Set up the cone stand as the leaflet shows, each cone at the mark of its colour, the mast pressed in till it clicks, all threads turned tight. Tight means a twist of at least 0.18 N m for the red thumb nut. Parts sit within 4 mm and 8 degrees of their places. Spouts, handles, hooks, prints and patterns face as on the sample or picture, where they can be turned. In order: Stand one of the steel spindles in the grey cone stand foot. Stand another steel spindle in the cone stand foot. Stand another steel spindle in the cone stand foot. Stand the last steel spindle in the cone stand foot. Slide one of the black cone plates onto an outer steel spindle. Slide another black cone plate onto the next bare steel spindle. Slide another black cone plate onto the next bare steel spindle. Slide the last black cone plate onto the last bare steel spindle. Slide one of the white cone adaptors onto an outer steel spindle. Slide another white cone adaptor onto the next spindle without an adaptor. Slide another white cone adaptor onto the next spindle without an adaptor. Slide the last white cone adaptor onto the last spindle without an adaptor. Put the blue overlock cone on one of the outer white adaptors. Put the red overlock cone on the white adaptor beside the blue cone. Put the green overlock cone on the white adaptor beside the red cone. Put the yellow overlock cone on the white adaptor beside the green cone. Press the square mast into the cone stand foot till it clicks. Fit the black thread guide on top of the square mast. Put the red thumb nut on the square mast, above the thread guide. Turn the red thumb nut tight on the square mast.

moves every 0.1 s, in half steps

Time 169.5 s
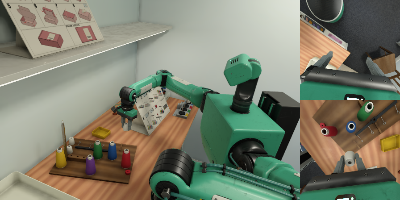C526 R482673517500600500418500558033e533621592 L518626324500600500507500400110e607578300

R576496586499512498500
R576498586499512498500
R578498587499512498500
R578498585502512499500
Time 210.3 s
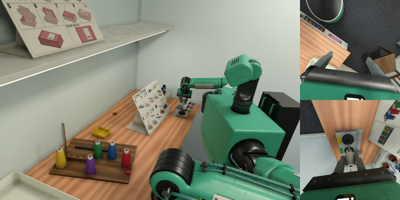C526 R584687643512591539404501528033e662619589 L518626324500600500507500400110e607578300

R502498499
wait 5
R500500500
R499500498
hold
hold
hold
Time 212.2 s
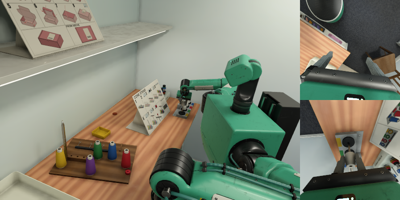C526 R584691642512591539404501528033e662619589 L518626324500600500507500400110e607578300

hold
R502512499e504514498
R503528501e497514503
R503548503e492512507
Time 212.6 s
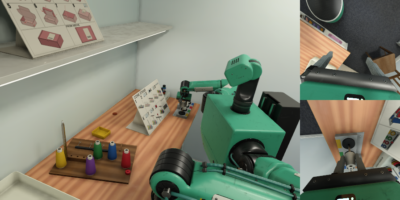C526 R584695642512591539404501528033e662621589 L518626324500600500507500400110e607578300

R503558503e491516510
R503560501e493520509
R501550502e492516507 Le501500502
R503536501
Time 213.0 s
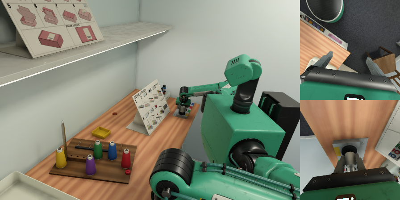C526 R584707643512591539404501528033e660625591 L518626324500600500507500400110e607578300

R502520499
R502508499
hold
hold
hold
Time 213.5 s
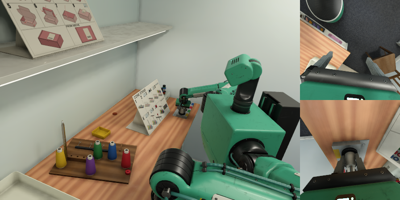C526 R584709643512591539404501528033e659625591 L518626324500600500507500400110e607578300

R500500500501500502510
hold
hold
hold
R502490499
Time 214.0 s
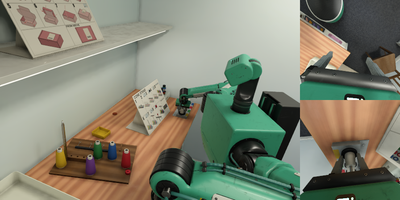C526 R584709643511591539404500528043e659625591 L518626324500600500507500400110e607578300

R502476499
R502452499e510488494
R503424501e513482488 Le498500501
R502404499e514474488 Le498500501
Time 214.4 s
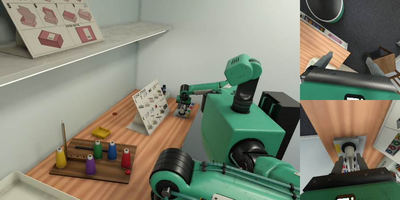C526 R584699643511591539404500528043e661623590 L518626324500600500507500400110e607578300

R498394496e509470490
R488392487e504474494
R475398469e493478503
R458416450499500498500e482482514
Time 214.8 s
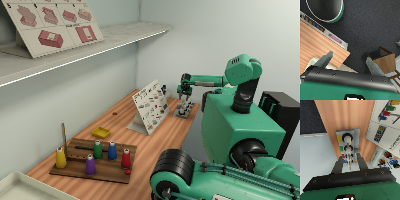C526 R582680641511591539404500528043e663617588 L518626324500600500507500400110e607578300

R445434434496500500500e473488524
R436456422494500500503e463496532
R430470418493500503500e449500538
R429484415493500503500e439504542
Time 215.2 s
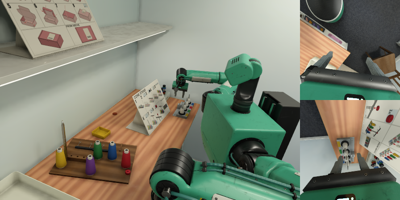C526 R568666624510593536404500527046e655615594 L518626324500600500507500400110e607578300

R428490413493500503500e434508544
R429494415493500503500e427488543
R429500415490500502500e418478542
R430502412490500502503e413492542
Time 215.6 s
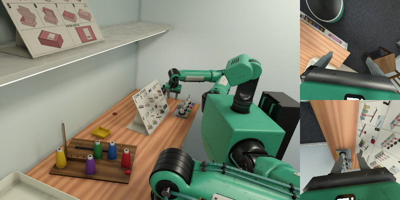C526 R553665606509595531404500527046e640614603 L517626324500600500507500400110e607578300

R427502411491500504500e402508540
R428502413491500504500e398516537
R430502412491500504500e387522531
R431500414493500503500
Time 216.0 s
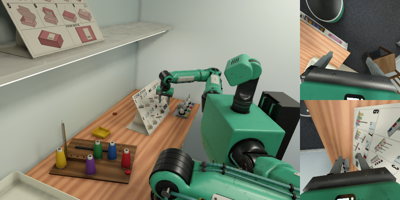C526 R537666587507597525404500527049e618617611 L517626324500600500507500400110e607578300

R430500412493500503500
R428500413490500502503
R428500413490500502500
R427500411491500504500
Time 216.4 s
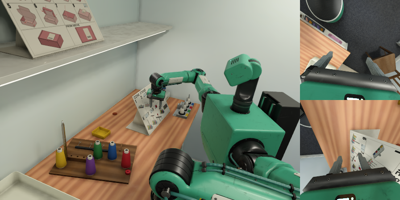C526 R521666569506598519404501528052e592621614 L517626324500600500507500400110e607578300

R429500410491500504500
R430500412493500503503
R428500413493500503500
R428500413491500504500
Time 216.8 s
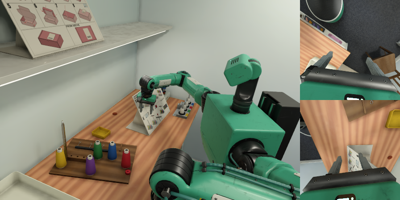C526 R506666550504599514404500528055e566627609 L517626324500600500507500400110e607578300

R431500414491500504500e397512460
R430500412491500504500
R428500413493500503500
R427502411493500503504
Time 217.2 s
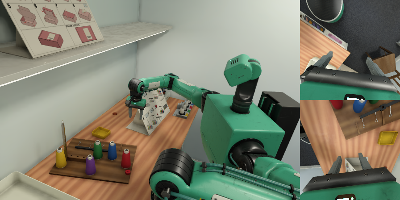C526 R490666531503600508404500528055e544630599 L518626324500600500507500400110e607578300

R428504413491500504500
R429508415491500504500
R432514417491500504500
R436520422
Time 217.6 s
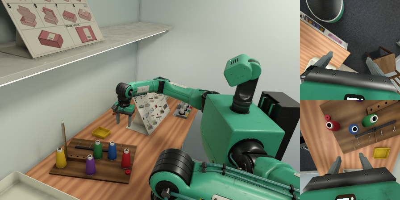C526 R475668513501600502404501528059e527633586 L517626324500600500507500400110e607578300

R445524434497500503500
R457532446
R466546460
R477550475
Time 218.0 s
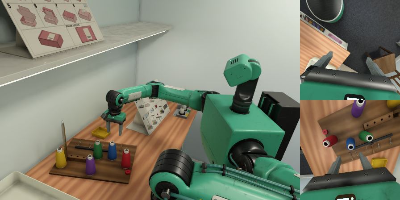C526 R465674501501600501404500528059e517636575 L517626324500600500507500400110e607578300

R489542489
R499526498e499504498
R503512503498498501500
hold
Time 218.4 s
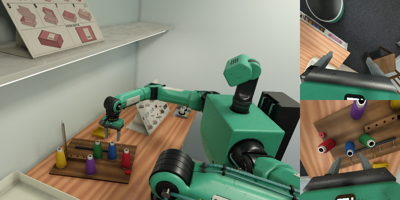C526 R463682499500600501404500528059e517638574 L517626324500600500507500400110e608578300

R503500501
hold
hold
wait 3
R503498503
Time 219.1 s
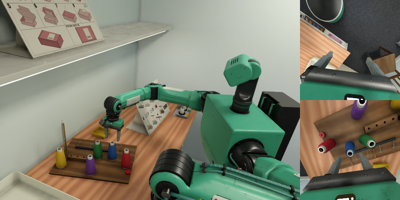C526 R463682499500600500404500527059e517638574 L517626324500600500507500400110e607578300

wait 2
R501498502
hold
R501500502
R500510500500502500500
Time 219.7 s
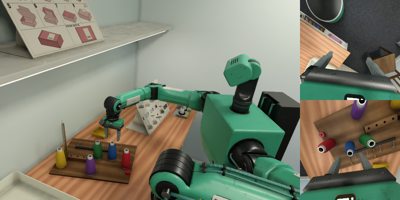C526 R463683499500600500404500527059e517638574 L517626324500600500507500400110e607578300

R500524500
R500540500
R503550501498500501500
R503552501
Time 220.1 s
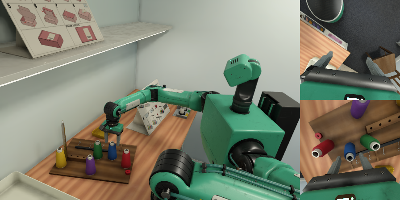C526 R463690498500600500404500528059e518642574 L517626324500600500507500400110e607578300

R503550501
R501538502
R501524502
R503510501
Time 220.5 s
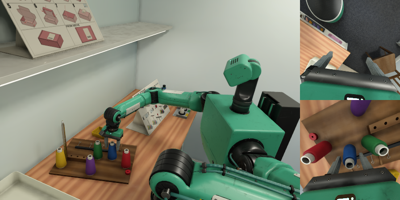C526 R462699499500600500404500528059e518645574 L517626324500600500507500400110e607578300

hold
hold
R501498502500500500495
hold
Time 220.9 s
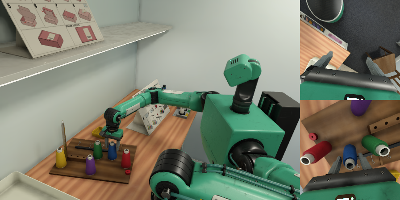C526 R463699499500600500404500528055e518646574 L517626324500600500507500400110e608578300

R503498501500500500495
hold
R503498501500500500495
hold
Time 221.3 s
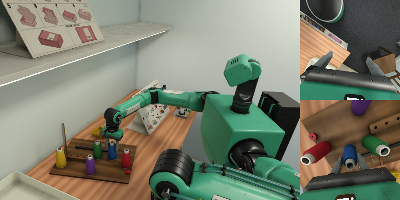C526 R463699499500600500404500528045e518646574 L517626324500600500507500400110e607578300

R501498502500500500495
hold
R501498502500500500495
hold
R502498499500500500495
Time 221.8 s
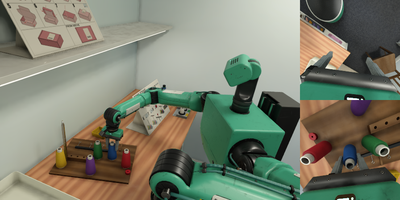C526 R463699499500600500404500528043e518646573 L517626324500600500507500400110e607578300

hold
R503498501
R502496504
R501482502
R504464505
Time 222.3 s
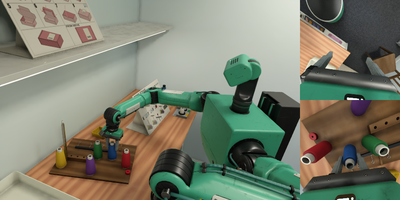C526 R463699499501600500404501528043e518645573 L517626324500600500507500400110e608578300

R518444518
R535430538
R554434560500504500500
R569448574500510500500
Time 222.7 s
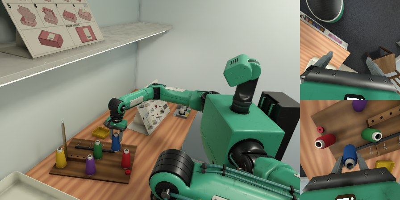C526 R467687504500600500404500528043e523640581 L517626324500600500507500400110e608578300

R576462581500514500500
R577470583499516498500
R578478585499518498500
R579482584499518498500
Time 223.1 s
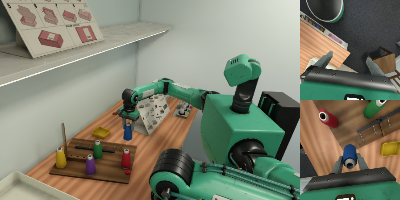C526 R483679521500600500408500538043e541635597 L518626324500600500507500400110e607578300

R579484584500518500500
R579486584500518500500
R578488585500518500500
R578486585501518497500
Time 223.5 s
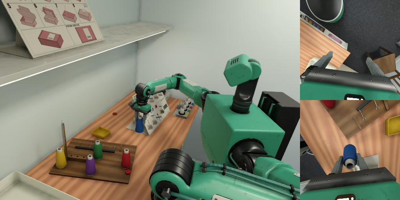C526 R499677538499600499413500550043e565629609 L518626324500600500507500400110e607578300

R578484585501518497500
R579486584500518500500
R579486582500518500500
R579486584500518500500e632464501
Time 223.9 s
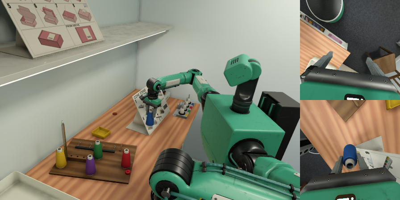C526 R518674558500600499422500562043e593621614 L518626324500600500507500400110e607578300

R579486584500518500500e632466490
R579486584500516500500
R578486585502516499500
R578486585501518497500
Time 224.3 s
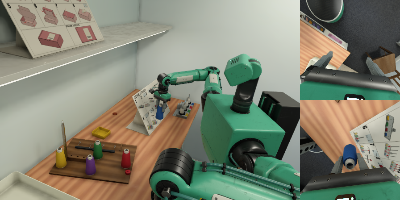C526 R534671576499600499430500572043e621613610 L518626324500600500507500400110e607578300

R577486583500518500500
R576486586500518500500e603484456
R575484588502518499500e586492457
R573484589502518499500e575490457
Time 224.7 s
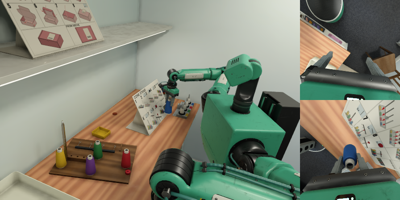C526 R548669592499600499439501579043e643609601 L518626324500600500507500400110e607578300

R572486592502518499500e565490459
R570486593500518500500e556494462
R568486593500518500500e543494468
R567486596502518499500e534496473
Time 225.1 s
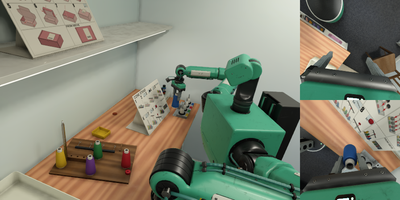C526 R565666614499600499451501587043e655608593 L518626324500600500507500400110e607578300

R563486597502518499500e523500482
R561484596502518499500e514498488
R559486597502518499500e508496493
R558486600502518499500e498498501
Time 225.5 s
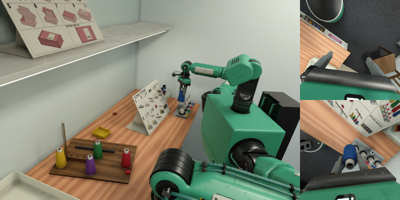C526 R576663632500600499462501593043e659607590 L518626324500600500507500400110e607578300

R554486601500518500500e490500508
R552486602500518500500e484500513
R550486603502516499500e477500518
R548488603502516499500e469498524
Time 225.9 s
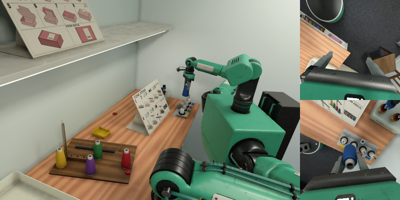C526 R589660656499600499476501597043e656607592 L518626324500600500507500400110e607578300

R547490604502518499500e460498529
R547494604502518499500e454504531
R546498602502518499500e446508537
R542504599502516499500e438508538
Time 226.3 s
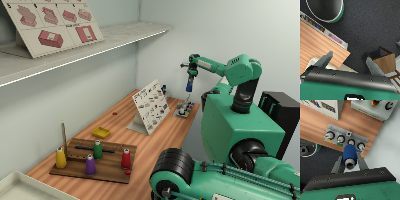C526 R599659678499600499489501599043e647608599 L518626324500600500507500400110e607578300

R537514586503510497500e439516536
R529526570e442520532
R521542552502502499500
R514554535
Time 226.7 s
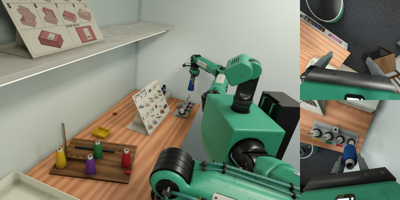C526 R606665693499600499494501600043e635612605 L517626324500600500507500400110e607578300

R507548517
R502534506
R499516498
hold
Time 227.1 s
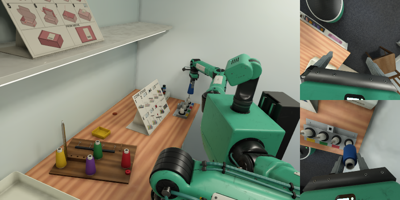C526 R607673696500600500494500600043e633616607 L518626324500600500507500400110e607578300

R501498497
hold
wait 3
R501496497
R500494496
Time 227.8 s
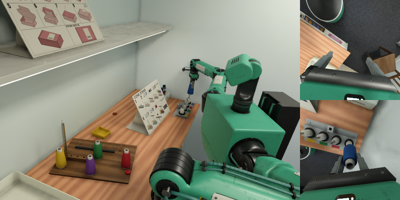C526 R606674696500600500494500600043e633616607 L518626324500600500507500400110e607578300

R500496496
R500496496
hold
hold
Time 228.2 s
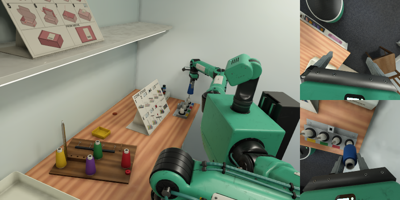C526 R606674695500600500494500600043e633616606 L518626324500600500507500400110e607578300

R497498497
R493500494
R493504494499500503500
R498506494
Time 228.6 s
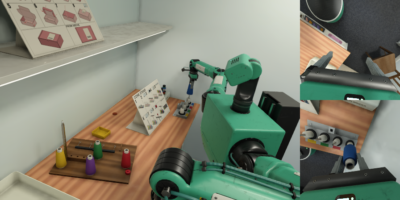C526 R605675695499600499494501600043e633616606 L518626324500600500507500400110e607578300

R499508498
R501510497
R502524499
R502538499
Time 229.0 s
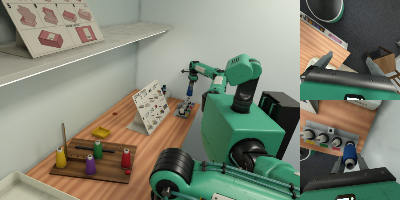C526 R605679695499600499494501600043e633617606 L518626324500600500507500400110e607578300

R502548499
R502554499e497528503
R502552499e497532503
R502546499
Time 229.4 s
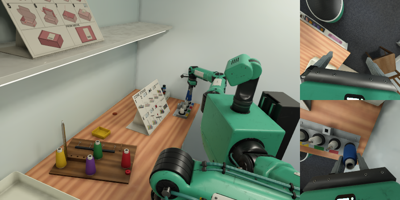C526 R605691695499600499494501600043e633623607 L518626324500600500507500400110e607578300

R502532499
R502518499
hold
hold
hold
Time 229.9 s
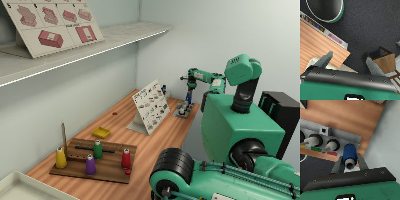C526 R605694695499600499494501600043e632625607 L518626324500600500507500400110e607578300

R502498499500500500511
hold
R501498497
hold
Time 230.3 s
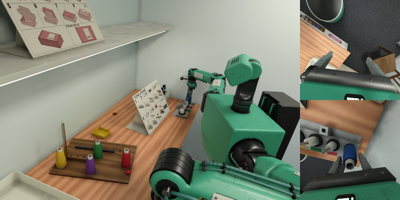C526 R605695695499600499494501600054e632625607 L518626324500600500507500400110e607578300

R502494499
R502480499
R501462497
R501434497
